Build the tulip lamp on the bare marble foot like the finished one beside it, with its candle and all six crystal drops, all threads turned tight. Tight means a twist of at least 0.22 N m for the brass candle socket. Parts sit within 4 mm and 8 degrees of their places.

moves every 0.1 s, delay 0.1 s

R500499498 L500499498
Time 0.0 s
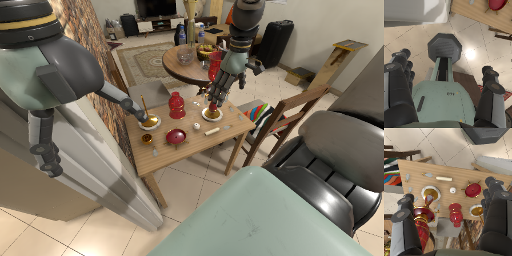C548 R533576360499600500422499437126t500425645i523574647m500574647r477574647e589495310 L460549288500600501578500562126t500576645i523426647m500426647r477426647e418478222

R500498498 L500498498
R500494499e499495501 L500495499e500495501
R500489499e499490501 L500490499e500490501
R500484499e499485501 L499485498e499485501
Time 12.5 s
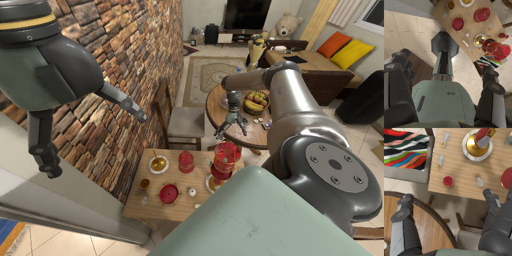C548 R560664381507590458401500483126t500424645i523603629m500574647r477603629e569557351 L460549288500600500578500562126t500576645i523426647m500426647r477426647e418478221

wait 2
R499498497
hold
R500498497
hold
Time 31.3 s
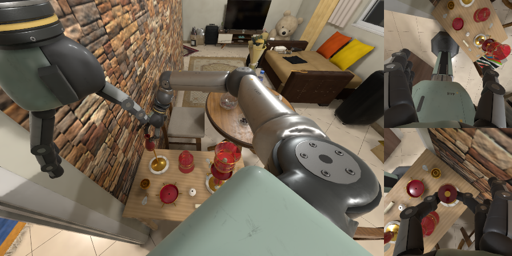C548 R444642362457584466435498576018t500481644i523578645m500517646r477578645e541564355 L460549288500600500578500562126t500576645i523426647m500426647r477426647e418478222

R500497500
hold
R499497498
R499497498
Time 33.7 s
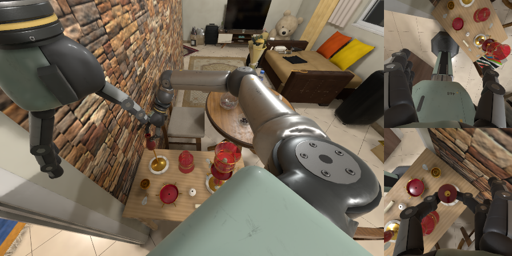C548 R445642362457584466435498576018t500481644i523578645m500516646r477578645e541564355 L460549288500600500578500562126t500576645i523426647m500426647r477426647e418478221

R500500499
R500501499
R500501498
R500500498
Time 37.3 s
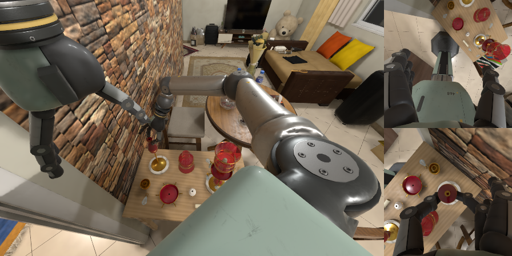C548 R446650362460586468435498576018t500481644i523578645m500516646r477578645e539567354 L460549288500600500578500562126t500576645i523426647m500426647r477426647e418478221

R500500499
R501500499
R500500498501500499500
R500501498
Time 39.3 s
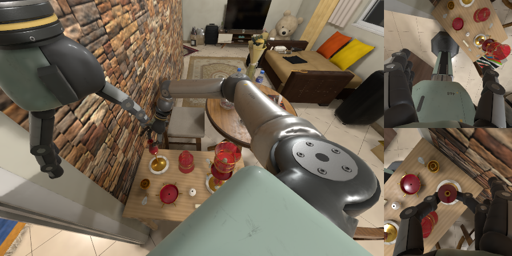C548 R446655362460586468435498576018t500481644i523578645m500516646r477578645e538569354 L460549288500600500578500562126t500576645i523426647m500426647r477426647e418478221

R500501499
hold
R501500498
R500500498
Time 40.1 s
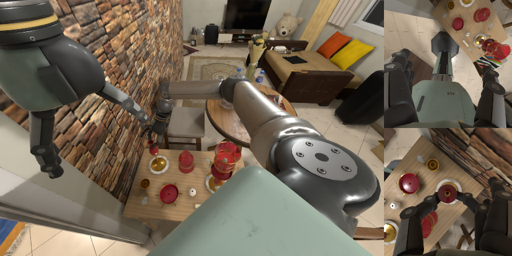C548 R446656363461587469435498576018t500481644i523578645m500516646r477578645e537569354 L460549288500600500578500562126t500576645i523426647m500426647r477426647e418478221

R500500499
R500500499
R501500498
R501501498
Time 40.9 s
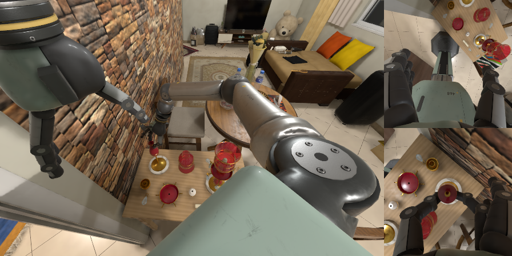C548 R446658363461587470435498576018t500481644i523578645m500516646r477578645e537570354 L460549288500600500578500562126t500576645i523426647m500426647r477426647e418478222

R500500499
R501500499
R501500499
R500500498
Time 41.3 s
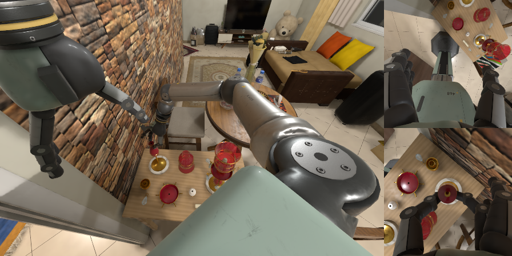C548 R446659363461587470435498576018t500481644i523578645m500516646r477578645e537571354 L460549288500600500578500562126t500576645i523426647m500426647r477426647e418478222

hold
hold
hold
R501505499
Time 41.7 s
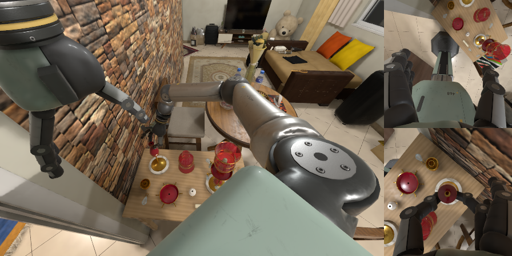C548 R446659363461587470435498576018t500481644i523578645m500516646r477578645e537571354 L460549288500600500578500562126t500576645i523426647m500426647r477426647e418478221

R501514499499500501500
R500525498498500502500
R500534498498500502500
R500538499498500502500
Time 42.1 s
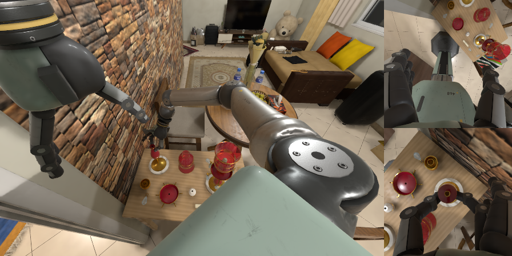C548 R446668363460586468435498576018t500481644i523578645m500516646r477578645e536574353 L460549288500600500578500562126t500576645i523426647m500426647r477426647e418478222

R500536499498500502500
R499530498498501501500
R499522498
R499512498
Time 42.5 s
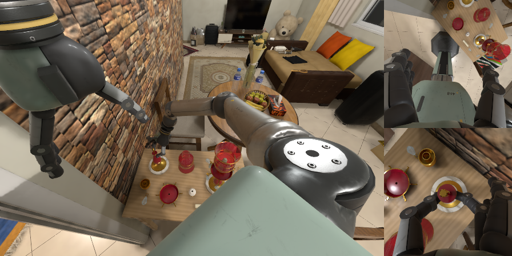C548 R446683363458584465435499576018t500481644i523578645m500516646r477578645e531583350 L460549288500600500578500562126t500576645i523426647m500426647r477426647e418478222

R499505499
R499501499
R500500499500500500500
hold
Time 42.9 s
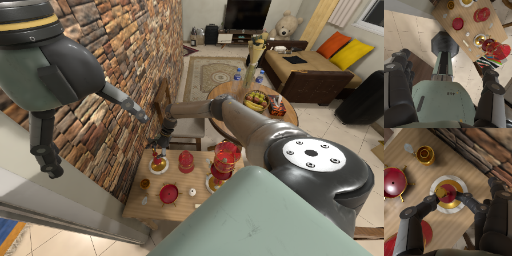C548 R446685363458584466435499576018t500480644i523578645m500516645r477578645e529586349 L460549288500600501578500562126t500576645i523426647m500426647r477426647e418478222

hold
R500498499
hold
hold
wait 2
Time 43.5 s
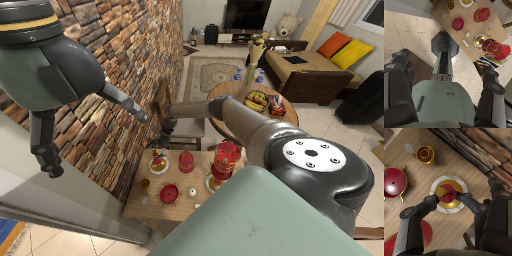C548 R446685363458584465435499576018t500480644i523578645m500516645r477578645e529586349 L460549288500600500578500562126t500576645i523426647m500426647r477426647e418478222

hold
R500498499
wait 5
R500499499t500525489m500462476
Rt500510497m500484494
Rt500499500m500500501
Rm500501500
Rt500500499
Rt500500499m500500499
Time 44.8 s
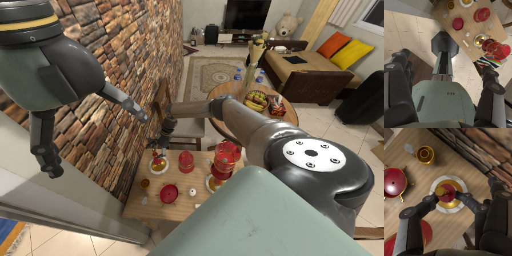C548 R446685363458584465435499576022t500478645i523578645m500517646r477578645e529585349 L460549288500600500578500562126t500576645i523426647m500426647r477426647e418478222

Rt500499499m500502499
Rt500494500i500507496m500508500r500507496
Rt500489500i500514492m500514500r500514492
Rt500487501i500517490m500514501r500517490
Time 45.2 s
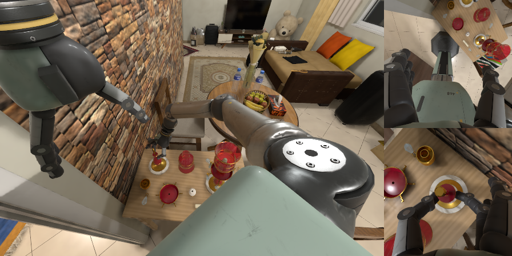C548 R446685363458584465435499576027t500476644i523579645m500520645r477579645e529586349 L460549288500600500578500562126t500576645i523426647m500426647r477426647e418478222

Rt500487501i500516490m500512501r500516490
Rt500489501i500511492m500510501r500511492
Rt500493500i500507494m500507500r500507494
hold
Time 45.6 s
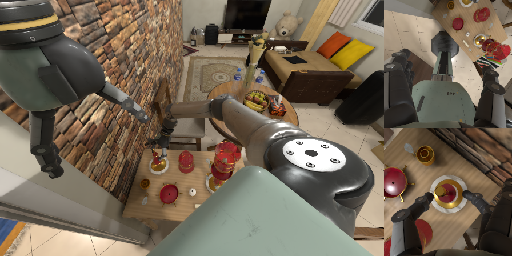C548 R446685363458584465435499576056t500462645i523598633m500536647r477598633e529586349 L460549288500600500578500562126t500576645i523426647m500426647r477426647e418478222

hold
hold
Ri500501499r500501499
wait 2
R502499500
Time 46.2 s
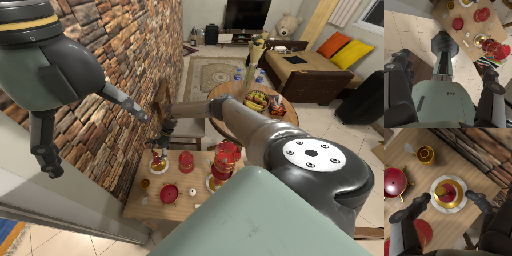C548 R446685363458584465435499576064t500458645i523602629m500540646r477602629e529586349 L460549288500600500578500562126t500576645i523426647m500426647r477426647e418478222

R506498503
R513492506502497501500
R521484507504492503500
R529472503508484504500
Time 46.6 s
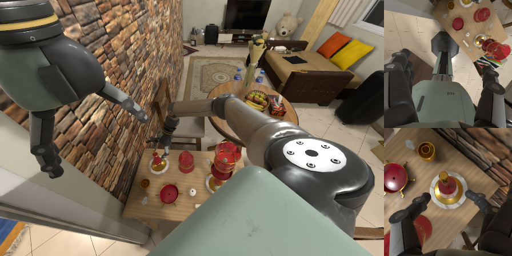C548 R450683365458584466433497574064t500458645i523603629m500540646r477603629e532584349 L460549288500600500578500562126t500576645i523426647m500426647r477426647e418478222

R534462498512477504500
R536460486516471503500
R536463473518466501500
R533473460517463499500e523471503
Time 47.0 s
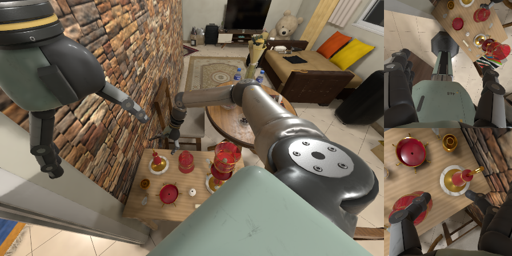C548 R465669362465589469412481543064t500458645i523603629m500540646r477603629e547573353 L460549288500600500578500562126t500576645i523426647m500426647r477426647e418478221

R530485451515462497500e511477502
R527501448512460495500
R526516450510459493500
R524532454508457491500
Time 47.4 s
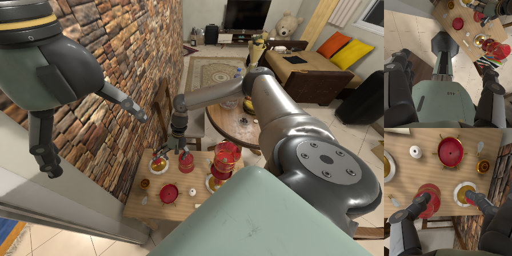C548 R478665342486596475403482483064t500458645i523603629m500540646r477603629e554563354 L460549288500600500578500562126t500576645i523426647m500426647r477426647e418478222

R522543460505457489500
R521550463502456488500e441521496
R519550468500458488500
R516545474498463490500
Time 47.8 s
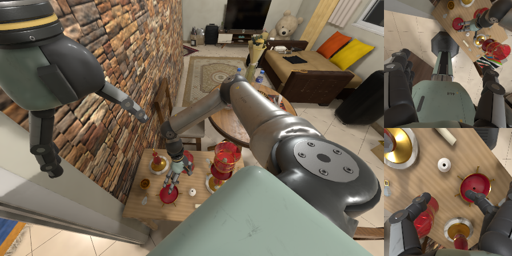C548 R489685325516597482432498426064t500458645i523603629m500540646r477603629e536570354 L460549288500600500578500562126t500576645i523426647m500426647r477426647e418478222

R513537479497471492500
R510525487498482495500
R506513494499491498500
R502505497
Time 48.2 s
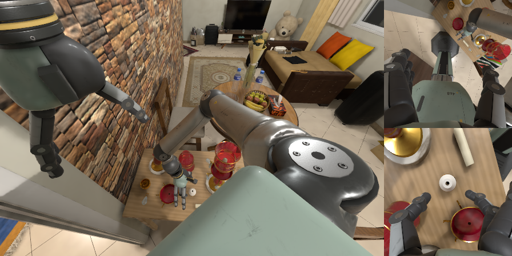C548 R494699318532594488464501407064t500458645i523603629m500540646r477603629e519580349 L460549288500600500578500562126t500576645i523426647m500426647r477426647e419478222

hold
R500499499
hold
R500500499t500501500m500499500
R502504498t500505500m500495500
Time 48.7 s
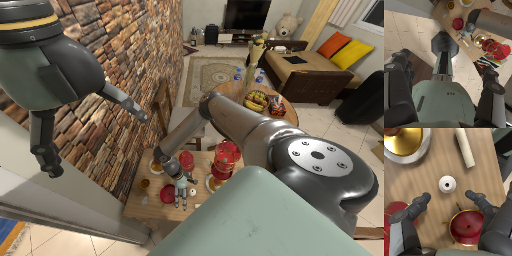C548 R495700318532594489466500406064t500458645i523603629m500540646r477603629e518581348 L460549288500600500578500562126t500576645i523426647m500426647r477426647e418478222

R505509497
R508515496t500503500i500500501m500495500r500500501
R509520496t500513498i500496503m500481496r500496503e507520494
R508518496t500501500i500499500m500499500r500499500e507519494
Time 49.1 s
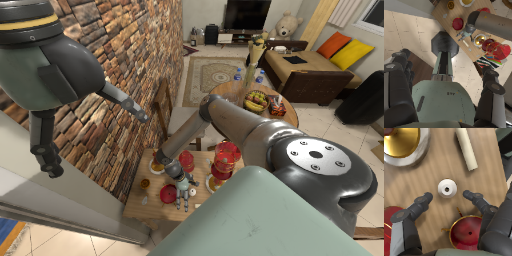C548 R497706317532594489466500406054t500462645i523603629m500534646r477603629e518584347 L460549288500600500578500562126t500576645i523426647m500426647r477426647e418478222

R505512497500500500500t500499500i500501499m500504501r500501499
R502506498i500504496r500504496
hold
Ri500504496r500504496
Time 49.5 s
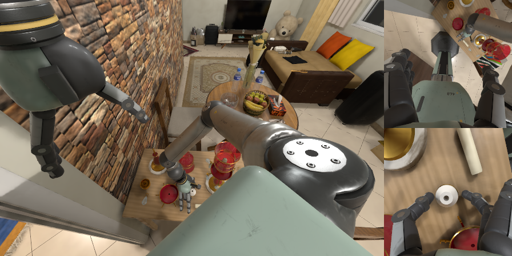C548 R499711316532594488466500406052t500464645i523599632m500534647r477599632e520590345 L460549288500600500578500562126t500576645i523426647m500426647r477426647e418478222

Ri500502498r500502498
Rt500501500i500504496m500498500r500504496
Rt500505500m500495500
Rt500508500m500492500
Rt500510500m500495500
Rt500505500m500494500
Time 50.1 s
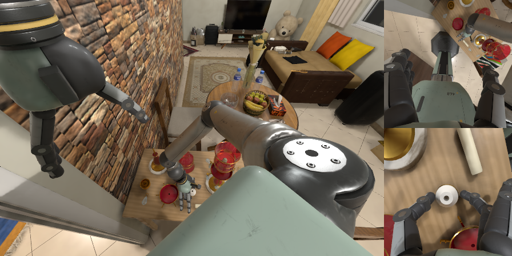C548 R499711316532594488466500406043t500468645i523598633m500529647r477598633e520590345 L460549288500600500578500562126t500576645i523426647m500426647r477426647e418478222

Rt500501500m500498500
Rt500506498i500503497m500487496r500503497
Rt500518494i500501500m500472489r500501500
Rt500526489i500497502m500462481r500497502
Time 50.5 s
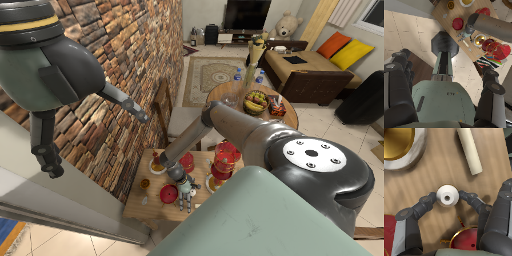C548 R499711316532594488466500406035t500472645i523598633m500525646r477598633e521590345 L460549288500600500578500562126t500576645i523426647m500426647r477426647e418478222

Rt500525491i500495504m500465484r500495504
Rt500525491i500494505r500494505
Rt500524492i500493505m500466485r500493505
Rt500522492i500495503m500467485r500495503
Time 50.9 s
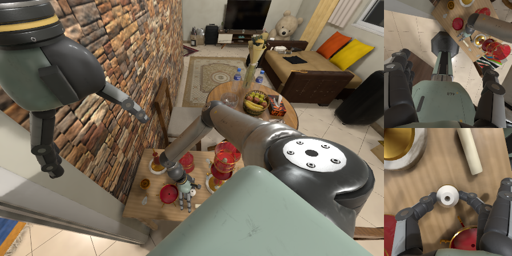C548 R499711316532594489466500406033t500473644i523593637m500524646r477593637e521590345 L460549288500600500578500562126t500576645i523426647m500426647r477426647e418478222

Rt500522493i500497502m500467486r500497502
Rt500521493i500496502m500468487r500496502
Rt500520493i500495503m500469487r500495503
Rm500470488
R500496499t500519494i500496502r500496502
R499492499500499500500m500471488
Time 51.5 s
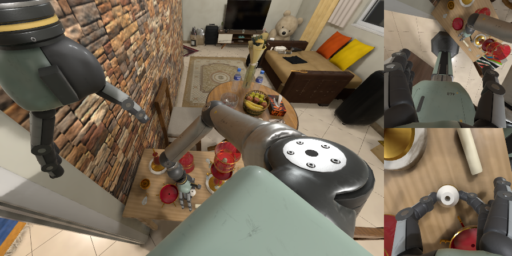C548 R499711316532594488466500406033t500473644i523585642m500524646r477585642e521590345 L460549288500600500578500562126t500576645i523426647m500426647r477426647e418478222

R495485501499495501500
R488479503499490503500i500498501m500472489r500498501
R477471507499481505500i500497501r500497501
R468465511498470507500
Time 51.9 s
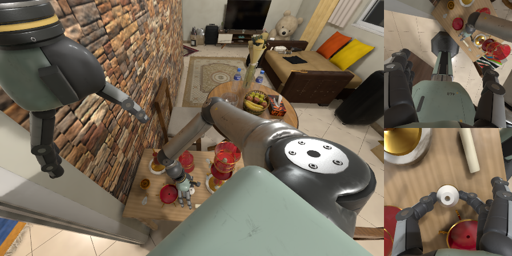C548 R496705317531595490473499404033t500473644i523582644m500524646r477582644e520586347 L460549288500600500578500562126t500576645i523426647m500426647r477426647e418478222

R463461517498461508500i500498501r500498501
R461458522499456508500e484460505
R462455526500454507500e484457503
R464454527502453505500e486456501
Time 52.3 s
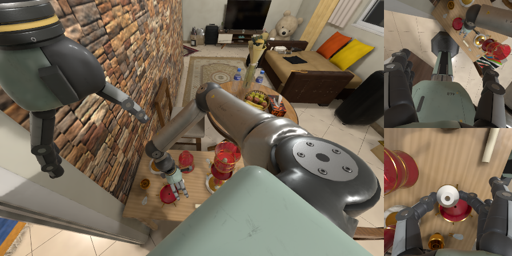C548 R481689325521598502527496404033t500473644i523579645m500524646r477579645e514571349 L460549288500600500578500562126t500576645i523426647m500426647r477426647e418478222

R464454528504453503500e488458499
R463457527505454501500e487462496
R459460528506453499500e489470495
R458464530508454498500e491478495
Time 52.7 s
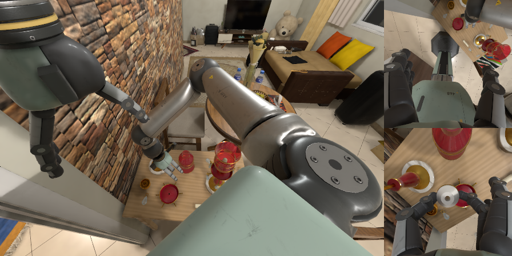C548 R465670338508598518583503444033t500473644i523579645m500524646r477579645e509553349 L460549288500600500578500562126t500576645i523426647m500426647r477426647e418478222

R464473529508459497500
R470480526508465496500
R479488519506475497500
R488493511504485498500
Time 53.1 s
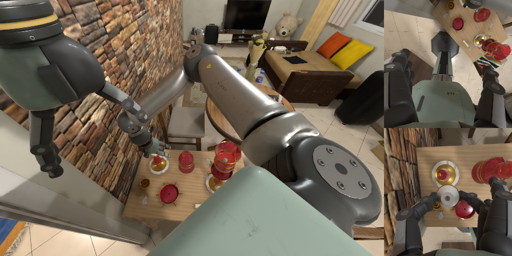C548 R448657351497595531600502504033t500473644i523579645m500524646r477579645e505544347 L460549288500600500578500562126t500576645i523426647m500426647r477426647e419478222

R496497505502493500500
hold
R501499499
hold
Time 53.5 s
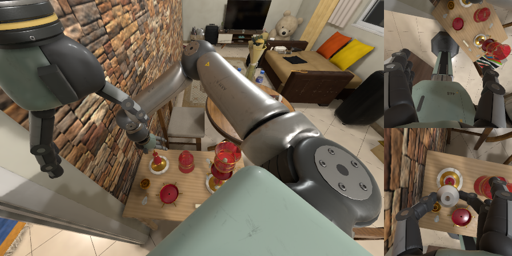C548 R445656355493594533598500518033t500473644i523579645m500524646r477579645e505542346 L460549288500600500578500562126t500576645i523426647m500426647r477426647e419478222

R500499499
R500500502
R501502506e504508503
R502504509e507513505
